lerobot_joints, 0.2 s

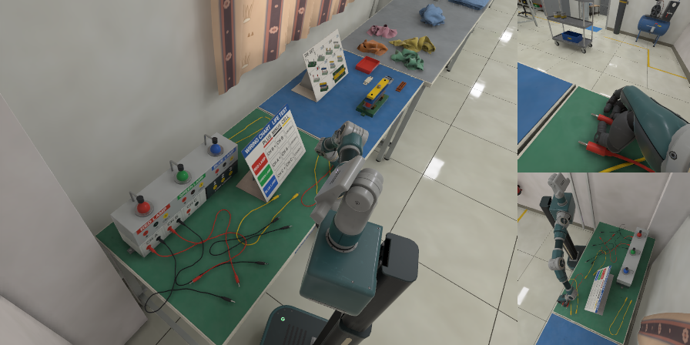R joints 55 86 -126 57 -84 61 0, 56 -753 -4, -10 -44 -89, -97 24 -1, 9, tips 17 30 106, 18 65 107, 7 44 74, -10 40 66, -21 39 59. Torso joints 748. Base. Camera 135 476 1249, 19 -62 -76, -94 -35 5
{"j1.pos": 55.2, "j2.pos": 86.0, "j3.pos": -126.4, "j4.pos": 56.9, "j5.pos": -84.5, "j6.pos": 60.8, "j7.pos": 0.2, "grip.pos": 10, "thumb_x.pos": 17.4, "thumb_y.pos": 29.7, "thumb_z.pos": 106.2, "index_x.pos": 17.6, "index_y.pos": 64.7, "index_z.pos": 107.4, "middle_x.pos": 6.6, "middle_y.pos": 43.6, "middle_z.pos": 74.0, "ring_x.pos": -9.7, "ring_y.pos": 40.1, "ring_z.pos": 66.0, "little_x.pos": -21.3, "little_y.pos": 38.7, "little_z.pos": 59.2, "t1.pos": 747.9, "forward.pos": 0.0, "left.pos": 0.0, "turn_left.pos": 0.0}

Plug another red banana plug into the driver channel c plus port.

{"j1.pos": 51.9, "j2.pos": 83.1, "j3.pos": -127.1, "j4.pos": 51.2, "j5.pos": -78.7, "j6.pos": 58.6, "j7.pos": -4.2, "grip.pos": 14, "thumb_x.pos": 16.8, "thumb_y.pos": 27.1, "thumb_z.pos": 108.4, "index_x.pos": 16.8, "index_y.pos": 67.8, "index_z.pos": 110.4, "middle_x.pos": 6.6, "middle_y.pos": 43.6, "middle_z.pos": 73.6, "ring_x.pos": -9.8, "ring_y.pos": 40.1, "ring_z.pos": 66.1, "little_x.pos": -21.1, "little_y.pos": 38.8, "little_z.pos": 59.3, "t1.pos": 747.2, "forward.pos": 0.0, "left.pos": -0.1, "turn_left.pos": 0.0}
